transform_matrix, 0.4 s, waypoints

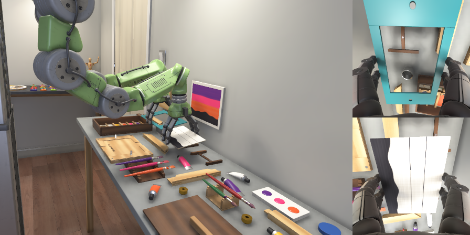R 526 -68 90, 15 5 -99, 99 -1 15, 125, tips 18 -70 147, 18 71 147, -18 71 147, -18 -70 147. L 574 196 94, 17 0 -99, -99 1 -17, 126, tips 18 78 144, 18 -78 144, -18 -78 144, -18 78 144. Base. Camera -1 -917 419, 49 84 -25, 87 -49 7
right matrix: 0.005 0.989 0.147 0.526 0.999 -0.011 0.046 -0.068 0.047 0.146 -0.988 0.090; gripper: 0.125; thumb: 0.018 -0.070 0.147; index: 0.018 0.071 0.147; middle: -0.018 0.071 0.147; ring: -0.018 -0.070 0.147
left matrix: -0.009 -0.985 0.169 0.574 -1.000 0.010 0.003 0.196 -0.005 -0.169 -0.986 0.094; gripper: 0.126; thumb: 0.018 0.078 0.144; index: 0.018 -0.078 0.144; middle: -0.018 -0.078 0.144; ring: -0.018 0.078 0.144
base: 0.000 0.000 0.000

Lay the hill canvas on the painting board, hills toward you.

right matrix: 0.003 0.988 0.154 0.444 0.998 -0.012 0.057 -0.004 0.058 0.154 -0.986 0.089; gripper: 0.110; thumb: 0.018 -0.058 0.150; index: 0.018 0.051 0.152; middle: -0.018 0.051 0.152; ring: -0.018 -0.051 0.152
left matrix: 0.000 -0.976 0.219 0.541 -0.998 0.012 0.054 0.289 -0.055 -0.219 -0.974 0.093; gripper: 0.124; thumb: 0.018 0.069 0.147; index: 0.018 -0.065 0.149; middle: -0.018 -0.064 0.149; ring: -0.018 0.063 0.148
